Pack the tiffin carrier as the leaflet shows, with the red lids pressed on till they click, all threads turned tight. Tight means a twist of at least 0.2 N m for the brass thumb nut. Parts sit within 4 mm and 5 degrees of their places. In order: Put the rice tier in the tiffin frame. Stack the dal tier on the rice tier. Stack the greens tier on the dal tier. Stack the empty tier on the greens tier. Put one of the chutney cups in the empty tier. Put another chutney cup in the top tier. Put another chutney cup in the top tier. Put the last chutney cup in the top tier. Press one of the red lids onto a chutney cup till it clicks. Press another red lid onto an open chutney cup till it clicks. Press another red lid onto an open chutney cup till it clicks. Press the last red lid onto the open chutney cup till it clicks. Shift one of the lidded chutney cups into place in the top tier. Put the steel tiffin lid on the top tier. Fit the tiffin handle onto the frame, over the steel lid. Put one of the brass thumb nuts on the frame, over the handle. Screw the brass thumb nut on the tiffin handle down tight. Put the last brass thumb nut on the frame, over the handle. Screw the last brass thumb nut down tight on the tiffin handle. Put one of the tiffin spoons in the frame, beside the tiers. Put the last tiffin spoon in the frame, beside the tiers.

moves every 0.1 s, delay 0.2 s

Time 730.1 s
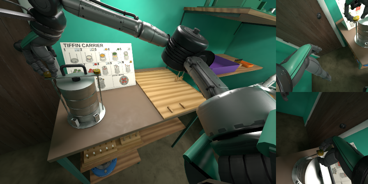C538 R426549328501600500403501524028t514525624i524568625m506569625r490541561l479539555e531519326 L395541271500600500557500418096t515512623i521394624m504394625r487393622l472396602e382544188 E465529

Rr500500502l501500502
R500500500
Rt500502500i500498500m500497500
R500500500500501500500t500504500i500496500m500495500l500500501
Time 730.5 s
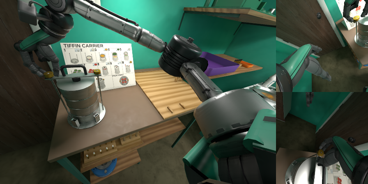C538 R426549328500600500400500495029t515525624i524568625m506569625r490540565l478539558e531524326 L395542271500600500557500418096t515512623i521394624m504394625r487393622l472396602e382544188 E465529

R500500500500503500500t500504500m500495500
R500500500500507500500t500504500i500496500m500499500
R501500500500513499500t500504500i500501500
R501500499500529499500t501502500i500499500m500497499
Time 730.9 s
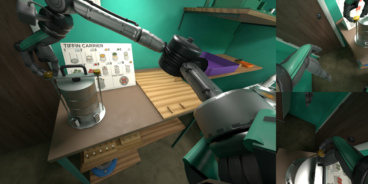C538 R426549328500600500400500497023t515528624i524566625m507566626r490540566l479539559e531523326 L395542271500600500557500418096t515512623i521394624m504394625r487393622l472396602e382544188 E465529

R500500499500545499500t502508498i499495499m499493498r500500498l500500498e500476494
R499500499501553499500t502514495i498491497m499490496r500500497
R499500499501555499500t502517494i498491497m499489496l501500497
R499499499501555500500t502517494i499490497r500500497l501501497e469477482
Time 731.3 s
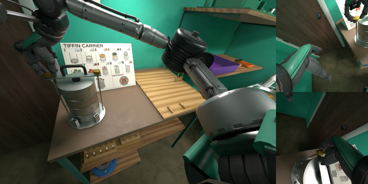C538 R426549328500600499407501537021t515530624i524566625m507565626r490540566l479539559e531518325 L395542271500600500557500418096t515512623i521394624m504394625r487393622l472396602e382544188 E465529

R499499499501555499500i499491498r500500497
R499499500501556499500t503518495l501500498
R498499500500556499500r500500497l500500498e452495471
R498499500500555499500
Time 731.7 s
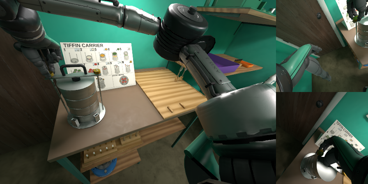C538 R425549328500600499463500593018t514530624i524564625m506563625r490540562l479540556e520508318 L395541270500600500557500418096t515512623i521394624m504394625r487393622l472396602e382544188 E465529

R498499500501551499500t503519494i499493498m500492497r500501497l500500498
R499500499501533499500
Rl500501498
Rr499501498
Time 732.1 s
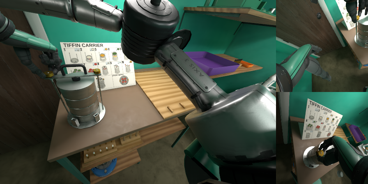C538 R425549328499600500541500591019t513529624i523563625m506563625r491540559l479540553e500509306 L395541270500600500557500418096t515512623i521394624m504394625r487393622l472396602e382544188 E465529

hold
R499499500499499500500t503514496i499494498m500493497
R499499500499495500500t501505499i500498499m500498499r500500501
R500500500500487500500t500499500i500501500m500501500r501499501e512494508
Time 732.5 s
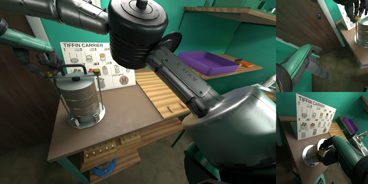C538 R425549328500600501550500587019t514530624i524563625m506563625r490542557l478541552e497510304 L395541270500600500557500418096t515512623i521394624m504394625r487393622l472396602e382544188 E465529

R500500500500469500500t500499500i500501500m500501500
R501500500499453500500t500498500i500502500m500502500e540491527
R502500500499446501500t500498500i500502500m500502500
R502499499499445501500t500497500i500503500m500503500
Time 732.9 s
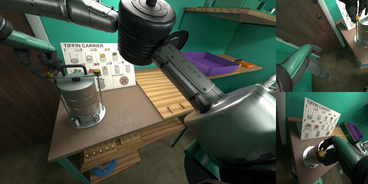C538 R425549328500600500529500596022t514528624i524565625m506565626r491541557l478541552e503508308 L395542271500600500557500418096t515512623i521394624m504394625r487393622l472396602e382544188 E465529

R501499499500445501500i500502500e544509524
R501500499500445501500m500502500r500500502l500499502
R501499500499445501500t501499500i500501500r499500504l500499504
R502499501499445501500r499499504l500499503e522523514
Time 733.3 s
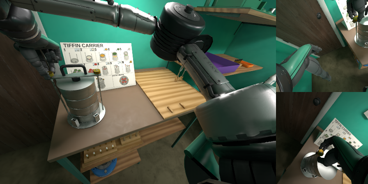C538 R425549328500600500451500587027t513526624i524568625m506568626r491541557l478541552e522509319 L395541270500600500557500418096t515512623i521394624m504394625r487393622l472396602e382544188 E465529

R501499502499446501500r500498503l501498503
R500499501499449501500r500499503l501499503
R500500501499468501500l501499503
R500500500499488501500r500500502
